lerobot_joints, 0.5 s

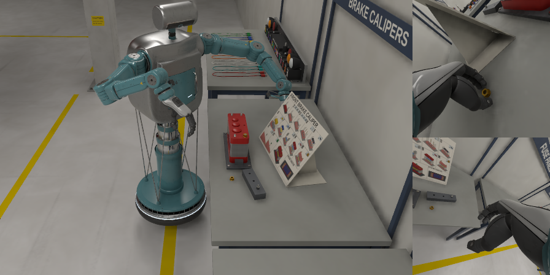R joints 93 62 -60 86 78 -79 11, 578 -392 318, 0 0 -100, 98 17 0, 59, tips 15 10 125, 24 84 125, 6 84 125. L joints 78 60 -97 74 111 -31 -38, 556 376 16, 0 0 -100, -81 59 0, 34, tips 16 -23 124, 24 -71 126, 6 -71 125. Torso joints 299. Base. Camera 1530 -1235 1074, -59 61 -53, 71 70 1
{"right_j1.pos": 92.6, "right_j2.pos": 61.9, "right_j3.pos": -60.3, "right_j4.pos": 85.7, "right_j5.pos": 78.1, "right_j6.pos": -78.6, "right_j7.pos": 11.3, "right_grip.pos": 62, "right_thumb_x.pos": 15.3, "right_thumb_y.pos": 9.7, "right_thumb_z.pos": 124.5, "right_index_x.pos": 24.0, "right_index_y.pos": 83.9, "right_index_z.pos": 125.2, "right_middle_x.pos": 6.1, "right_middle_y.pos": 84.1, "right_middle_z.pos": 125.1, "left_j1.pos": 77.5, "left_j2.pos": 59.9, "left_j3.pos": -96.6, "left_j4.pos": 73.8, "left_j5.pos": 110.7, "left_j6.pos": -31.3, "left_j7.pos": -37.5, "left_grip.pos": 35, "left_thumb_x.pos": 15.5, "left_thumb_y.pos": -22.5, "left_thumb_z.pos": 124.3, "left_index_x.pos": 24.1, "left_index_y.pos": -70.8, "left_index_z.pos": 125.7, "left_middle_x.pos": 6.1, "left_middle_y.pos": -71.3, "left_middle_z.pos": 125.1, "t1.pos": 298.9, "forward.pos": 0.0, "left.pos": 0.0, "turn_left.pos": 0.0}

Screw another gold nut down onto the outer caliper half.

{"right_j1.pos": 92.6, "right_j2.pos": 61.9, "right_j3.pos": -60.3, "right_j4.pos": 85.7, "right_j5.pos": 78.1, "right_j6.pos": -78.6, "right_j7.pos": 11.3, "right_grip.pos": 61, "right_thumb_x.pos": 15.3, "right_thumb_y.pos": 10.4, "right_thumb_z.pos": 124.7, "right_index_x.pos": 24.0, "right_index_y.pos": 83.7, "right_index_z.pos": 125.2, "right_middle_x.pos": 6.6, "right_middle_y.pos": 84.1, "right_middle_z.pos": 125.1, "left_j1.pos": 77.4, "left_j2.pos": 59.8, "left_j3.pos": -96.6, "left_j4.pos": 73.7, "left_j5.pos": 110.8, "left_j6.pos": -31.2, "left_j7.pos": -37.7, "left_grip.pos": 16, "left_thumb_x.pos": 14.7, "left_thumb_y.pos": -30.9, "left_thumb_z.pos": 124.3, "left_index_x.pos": 24.2, "left_index_y.pos": -58.1, "left_index_z.pos": 125.8, "left_middle_x.pos": 6.1, "left_middle_y.pos": -61.8, "left_middle_z.pos": 125.1, "t1.pos": 298.9, "forward.pos": 0.0, "left.pos": -0.2, "turn_left.pos": 0.0}
